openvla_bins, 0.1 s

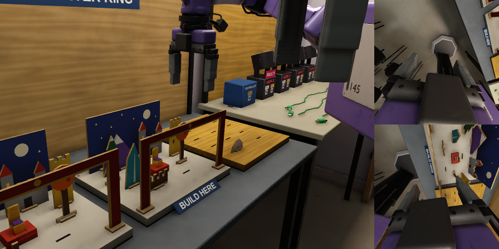R 11 -101 769, -4 94 33, -77 -24 59, 94. L 122 -67 330, -4 94 33, -9 -33 94, 94. Base. Camera 1283, 4 -94 -33

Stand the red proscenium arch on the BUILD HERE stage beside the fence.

done
